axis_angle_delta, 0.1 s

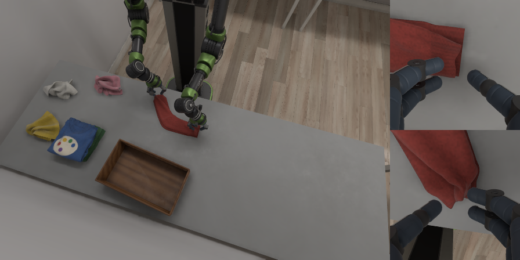R 333 -84 845, 0 0 -100, 21 -98 0, 28, tips 0 -23 145, 12 22 146, -12 22 147. L 505 210 849, 4 0 -100, 4 100 0, 26, tips 0 22 146, 12 -21 147, -12 -21 147. Base. Camera 870 273 1835, -33 -7 -94, -23 97 1

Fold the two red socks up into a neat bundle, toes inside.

right position: 0.0 0.0 0.3; rotation: 0.01 -0.01 -1.00 10.5; gripper: 2.8; thumb: 0.0 0.0 0.0; index: 0.0 0.0 0.0; middle: 0.0 0.0 0.0
left position: 0.2 0.5 0.5; rotation: -0.19 -0.98 0.00 1.5; gripper: 2.6; thumb: 0.0 0.1 0.0; index: 0.0 0.0 0.0; middle: 0.0 0.0 0.0
base: 0.0 0.0 0.0
